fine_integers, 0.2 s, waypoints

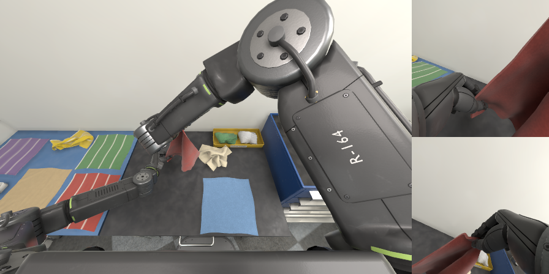R 498 96 1142, 36 -11 -93, 89 -27 37, 0, tips 13 30 105, 22 40 105, 6 40 105, -9 36 47, -18 35 43. L 498 181 943, 55 -60 -58, -77 -64 -7, 0, tips 12 -33 106, 20 -43 106, 4 -43 106, -8 -36 47, -18 -35 43. Base. Head 0 50. Camera 131 3 1527, 64 0 -77, 0 -100 0
49819,9579,114239,22631,16786,3254,0,1307,3012,10524,2159,3987,10484,645,3979,10542,-860,3611,4726,-1827,3507,4269,49786,18111,94255,22652,-11182,12221,0,1171,-3275,10554,1968,-4258,10571,357,-4285,10594,-835,-3627,4694,-1808,-3472,4284,0,0,0,-14,8739

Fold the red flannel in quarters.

49254,7945,113865,22244,18003,4111,0,1445,4950,9776,1676,3091,10045,392,3196,10053,-869,3632,4720,-1796,3506,4262,49416,17887,95047,22127,-12358,11878,27,1439,-5315,9793,1705,-3255,10162,391,-3422,10109,-846,-3617,4658,-1774,-3475,4317,10,-4,2,8,8739
